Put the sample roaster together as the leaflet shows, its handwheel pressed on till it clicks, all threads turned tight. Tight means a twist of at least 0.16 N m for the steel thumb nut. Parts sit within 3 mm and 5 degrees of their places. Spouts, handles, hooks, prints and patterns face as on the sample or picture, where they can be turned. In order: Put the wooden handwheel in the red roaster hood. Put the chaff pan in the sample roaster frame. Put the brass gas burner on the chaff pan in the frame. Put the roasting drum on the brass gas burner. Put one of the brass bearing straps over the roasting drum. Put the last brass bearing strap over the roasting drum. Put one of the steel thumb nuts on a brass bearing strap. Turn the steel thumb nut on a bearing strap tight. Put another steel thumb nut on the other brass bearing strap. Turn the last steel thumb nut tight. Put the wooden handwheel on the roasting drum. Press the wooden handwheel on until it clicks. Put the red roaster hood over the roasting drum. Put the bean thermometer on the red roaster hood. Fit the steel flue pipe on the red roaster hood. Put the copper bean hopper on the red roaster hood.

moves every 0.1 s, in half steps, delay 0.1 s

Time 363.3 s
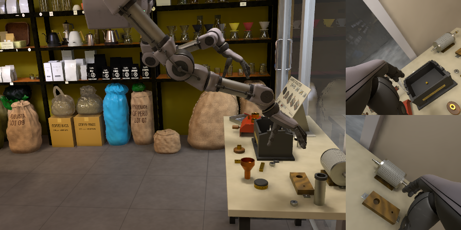C516 R598622552500600499599500488096t515488623i526605624m505606625r484606622l460602603e500541535 L569576665500600500401500512096t515512623i526395624m505394625r484394622l460398603e467547681

hold
R500500498
R503500495500502498500
R507500485499506494500
R509500475498510489500
R511500466497512483500
R515500458498514479500
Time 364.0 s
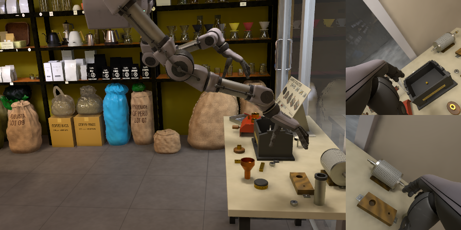C516 R599622549504600499599495483096t515488623i526605624m505606625r484606622l460602603e500541534 L569575665500600500401500512096t515512623i526395624m505394625r484394622l460398603e467547681

R517498450499516475500
R519492447500514469500
R518490446501512465500
R516486446504510464500
R513480448508506461500
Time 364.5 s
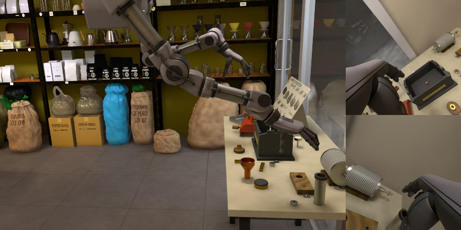C516 R605621535529596497591471471096t515488623i526605624m505606625r484606622l460602603e496545530 L569575665500600500401500512096t515512623i526395624m505394625r484394622l460398603e467547681

R509474449511500459500
R503470456512492462500
R501460459515486460500
R493452464518478463500e466514466
R486448468517468469500e467512462
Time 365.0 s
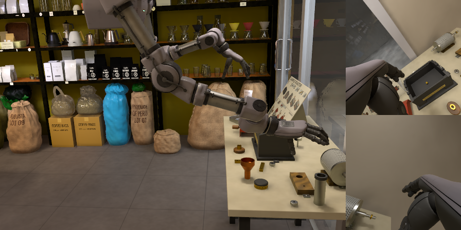C516 R608612523561578508576443469096t515488623i526605624m505606625r484606622l460602603e488549522 L569575665500600500401500512096t515512623i526395624m505394625r484394622l460398603e467547681

R484430468516460475500
R484400458509454477500
R479384455501450486500
R474374451497448497500
R468364448492450507500
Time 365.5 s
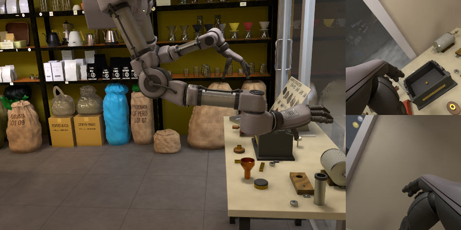C516 R604589514567562541570429491096t515488623i526605624m505606625r484606622l460602603e480551509 L569575665500600500401500512096t515512623i526395624m505394625r484394622l460398603e467547681

R461356445488454516500
R453362443484462527500
R445376441478476534500
R438386438473488539500
R432400436471500541500
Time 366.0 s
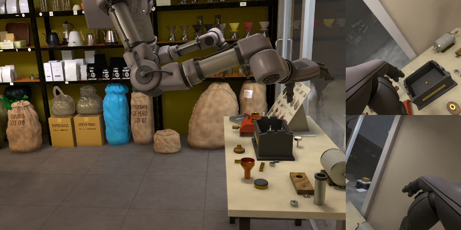C516 R591553499536578551579445528096t515488623i526605624m505606625r484606622l460602603e478542486 L569575665500600500401500512096t515512623i526395624m505394625r484394622l460398603e467547681

R432406434469512540500
R434416437470522536500
R437420442473530531500
R440426446474532525500
R444432453477534520500
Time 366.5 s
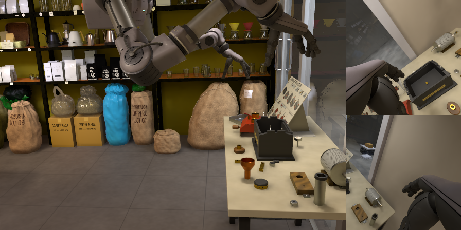C516 R571530481509597523596485524096t515488623i526605624m505606625r484606622l460602603e475530468 L569576665500600500401500512096t515512623i526395624m505394625r484394622l460398603e467547681

R450438459481534514500
R456448466483530511500
R463456474486526507500
R471466482489520504500
R478476487491514502500
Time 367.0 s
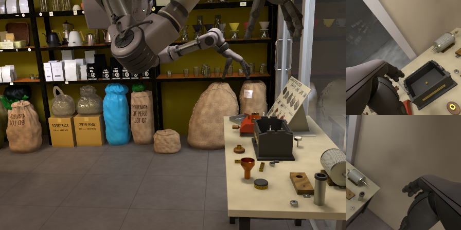C516 R557514469501600504600499495096t515488623i526605624m505606625r484606622l460602603e472520459 L569575665500600500401500512096t515512623i526395624m505394625r484394622l460398603e467547681

R488486491496508501500
hold
hold
hold
B497503497
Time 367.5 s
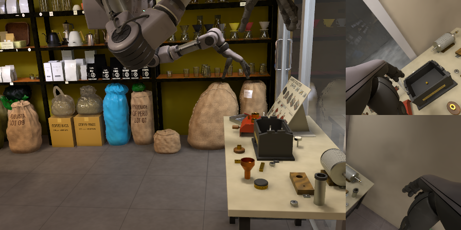C516 R554511467500600500599500488096t515488623i526605624m505606625r484606622l460602603e471518458 L569575665500600500401500512096t515512623i526395624m505394625r484394622l460398603e467547681

B488510489
B476520478
B466530469
B460535464
B460535464
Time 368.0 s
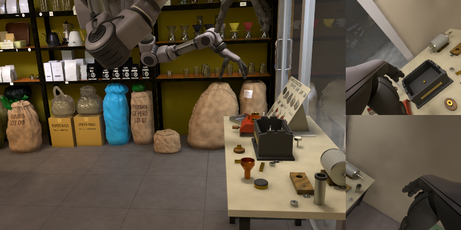C516 R535511471500600500598500481096t515488623i526605624m505606625r484606622l460602603e455518465 L565576667500600500402500520096t515512623i526395624m505394625r484394622l460398603e465547689

B465531467
B473524475
B485513486
hold
hold
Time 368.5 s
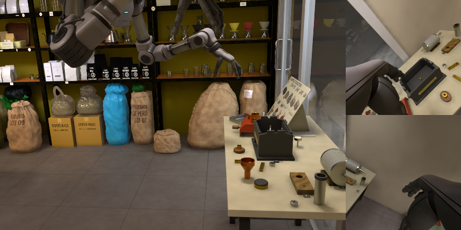C516 R511511478500600500596500472096t515488623i526605624m505606625r484606622l460602603e428518482 L559576671500600500404500529096t515512623i526395624m505394625r484394622l460398603e461547703

hold
hold
hold
hold
R500502500 L500502500
R500508500e500508500 L500508500e500508500
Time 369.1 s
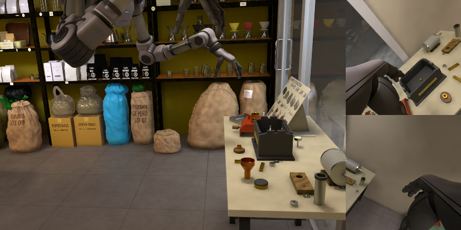C516 R512511477500600500596500472096t515488623i526605624m505606625r484606622l460602603e429518482 L559576670500600500404500529096t515512623i526395624m505394625r484394622l460398603e461547703

R500516500e500516500 L500516500e500516500
R500524500e500524500 L500524500e500524502
R500532500e500532500 L500530500e500532502
R500540500e500540500 L500540500e500540500
R500546500e496542500 L500546500e498542498
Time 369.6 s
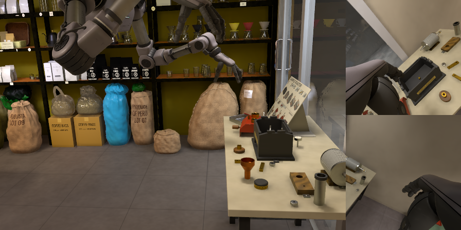C516 R512517478500600500596500472096t515488623i526605624m505606625r484606622l460602603e428523482 L559582670500600500404500529096t515512623i526395624m505394625r484394622l460398603e461552703

R500550500e494544500 L500550500e496544496
R500548500e496542500 L500548500e498544498
R500542500e498542500 L500544500e500542500
R500538500e500540500 L500538500e500540500
R500540500e500540500 L500540500e500540500
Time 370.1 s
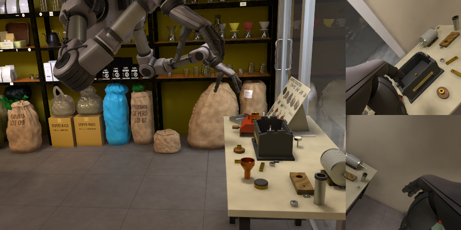C516 R512530477500600500596500472096t515488623i526605624m505606625r484606622l460602603e427535482 L559595670500600500404500529096t515512623i526395624m505394625r484394622l460398603e461564702

R500540500e500540500 L500538500e500540500
R500540500e500540500 L500540500e500540500
R500538500e500540500 L500540500e500540500
R500538500e502540500 L500538500e500540502
R500542500e500542500 L500540500e500542500
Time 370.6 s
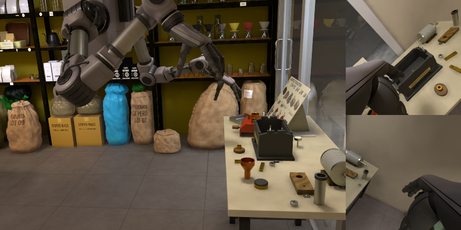C516 R512541477500600500596500472096t515488623i526605624m505606625r484606622l460602603e427546482 L559606670500600500404500529096t515512623i526395624m505394625r484394622l460398603e461575702

R500540500e500540500 L500540500e500540500
R500538500e500538500 L500538500e500540500
R500542500e498540500 L500542500e500540500
R500542500e500540500 L500540500e500540500
R500538500e502540500 L500538500e500540500
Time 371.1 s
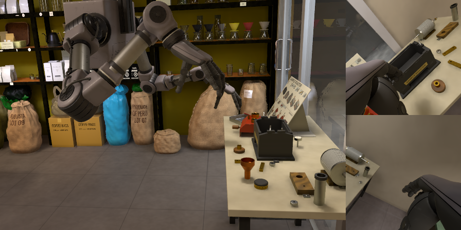C516 R512552477500600500596500472096t515488623i526605624m505606625r484606622l460602603e427557482 L559617670500600500404500529096t515512623i526395624m505394625r484394622l460398603e461586702

R500538500e500540500 L500540500e500540500
R500540500e498540500 L500542500e500540500
R500538500e500540500 L500538500e500540502
R500540500e500542500 L500540500e500540500
R500540500e500540500 L500540500e500540500
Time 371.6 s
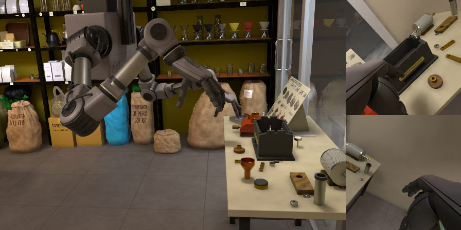C516 R512563477500600500596500472096t515488623i526605624m505606625r484606622l460602603e427568482 L559627670500600500404500529096t515512623i526395624m505394625r484394622l460398603e461597702

R500542500e500542500 L500542500e500542500
R500538500e500540500 L500538500e500540502
R500540500e500542500 L500540500e500540502
R500540500e500540500 L500540500e500540500
R500540500e500540500 L500540500e500540500
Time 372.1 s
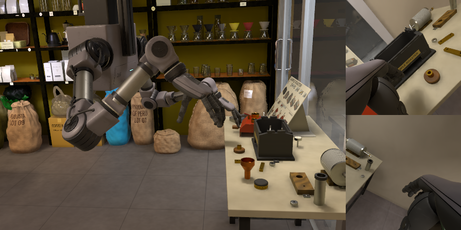C516 R512574478500600500596500472096t515488623i526605624m505606625r484606622l460602603e427579482 L559639670500600500404500529096t515512623i526395624m505394625r484394622l460398603e461608702

R500534500e504538500 L500534500e502538502
R500524500e508534498 L500524500e504534506
R500518500e506524498 L500516500e504524504
L500506500
hold
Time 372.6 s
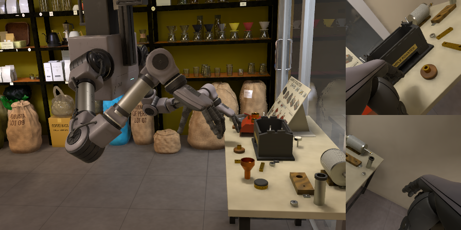C516 R512581478500600500596500472096t515488623i526605624m505606625r484606622l460602603e429588482 L559646670500600500404500528096t515512623i526395624m505394625r484394622l460398603e461618703

hold
hold
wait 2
Lr500505501
Lr502528499l503515506
Lr505559477l510546501
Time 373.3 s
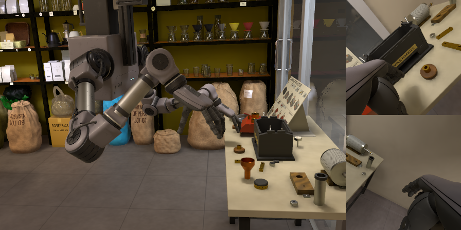C516 R512581477500600500596500472096t515488623i526605624m505606625r484606622l460602603e428588482 L559646670500600500404500529096t515512623i526395624m505394625r484397622l460398603e461618703

Lr504558451l513562477
Lr502534448l509546453
Lr500508467
hold
Lr500500497l500500495
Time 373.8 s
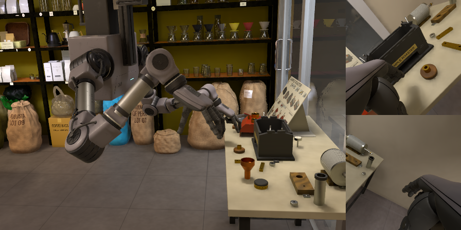C516 R512581477500600500596500472096t515488623i526605624m505606625r484606622l460602603e428588482 L559646670500600500404500529096t515512623i526395624m505394625r489460568l473463564e461618703

L504500494500496500500t500497501i500502501m500503500l500499496
L511502478500488500500t500494501i499506501m500506500
L520504459500480500500t500491501i499509501m500509500
L531506437500470500500t500490500i499510500m500510500
L535506426500462500500t500490500i499510500m500511500
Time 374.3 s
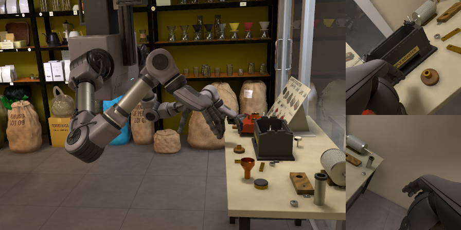C516 R512581478500600500596500472096t515488623i526605624m505606625r484606622l460602603e428588482 L563646664500600500401500517087t515505624i525403626m505401625r489460566l473462560e463623692

L535504426500462500500t500490500i499510500m500511500
L531504431502466500500t500489500i499510500m500511500
L524502449502474500500t500489500i499510500m500511500
L516502467500484500500t500488500i499511500m500511500
L507500486t500497500i500501500m500502500
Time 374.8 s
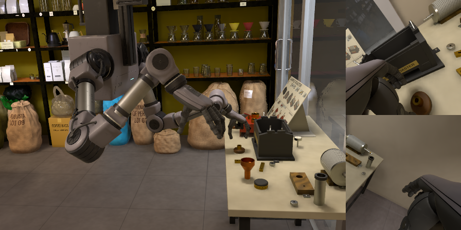C516 R512581477500600500596500472096t515488623i526605624m505606625r484606622l460602603e428588482 L571647647500600500401500488055t515488624i524419626m505419625r489460566l473462559e470626655

L502500498502498498500t501484498i499507499m500507498r500500498l500500498
Lt500501500i500503500m500502500r500500499l500501500
Lt500499500m500504500
Lt500493499i500505499m500504500l500500501
L500514502t500501500i500501500m500500501
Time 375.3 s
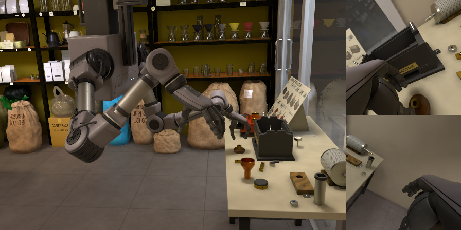C516 R512581477500600500596500472096t515488623i526605624m505606625r484606622l460602603e428588482 L571647646500600500401500486041t515482624i523425626m505425625r489460565l473463559e471626652

L500532502t500501500i500499500m500499500r500500501
L498544500
L500544500i500499500
L500538500
L500532500m500501500
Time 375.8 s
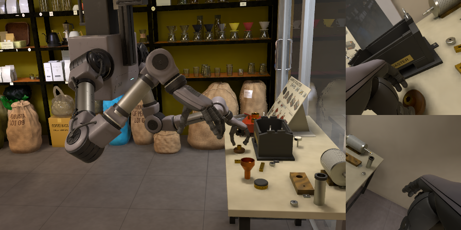C516 R512581477500600500596500472096t515488623i526605624m505606625r484606622l460602603e428588482 L571657646500600501401500486040t515481624i523425625m505425625r489460566l473462559e469627653

L500518500
hold
L500500500
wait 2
Lt500497500i500504500m500503500
Lt500496500i500505500m500504500
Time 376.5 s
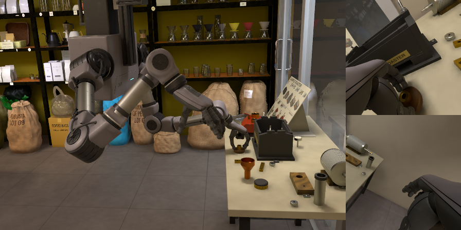C516 R512581477500600500596500472096t515488623i526605624m505606625r484606622l460602603e428588482 L571660646500600501401500486040t515481624i523426625m505426625r489460566l473462559e468627653

Li500505500m500504500
Lt500497500i500505500m500504500
Lt500497500i500505500m500504500
Lt500497500i500505500m500504500
Lt500497500i500505500m500504500
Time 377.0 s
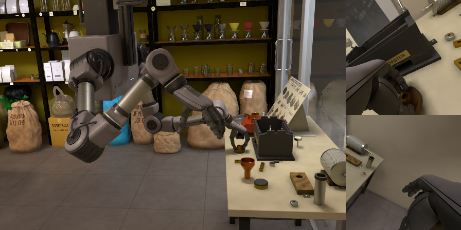C516 R512581477500600500596500472096t515488623i526605624m505606625r484606622l460602603e428588482 L571660646500600500401500486028t515476624i522433625m505432625r489460566l473462559e468627653

Lt500497500i500505500m500504500
Lt500497500i500505500m500504500
Lt500497500i500505500m500504500
Lt499496500i499506500m500504500
Lt500501500i500500499m500504500
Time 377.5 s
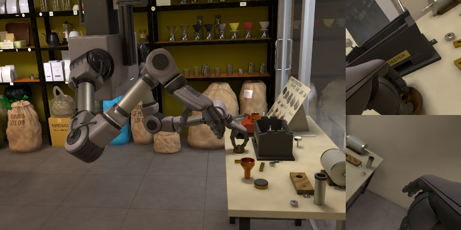C516 R512581477500600500596500472096t515488623i526605624m505606625r484606622l460602603e428588482 L571660646500600500401500486019t515473624i522440626m505438625r489460566l473462559e468627653

Lt500501500i500500499m500504500
Lm500504500
Lt500496500i500502500m500500499
Lt501488498i500505499m500502499r500500498l500500499
Lt501485496i499506498m500504497r500500497l500500497
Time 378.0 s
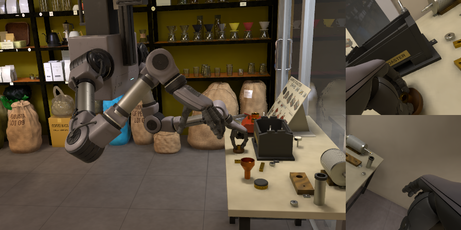C516 R512581477500600500596500472096t515488623i526605624m505606625r484606622l460602603e428588482 L571660646500600500401500486017t515473625i522441625m505442625r489460566l473462559e468627653

Lt501486496i499507498m500505498
Lt501486496i499508497m500507497r500500497
Lr500500497l500500498
Ll500500498
Lr500500497l500500498
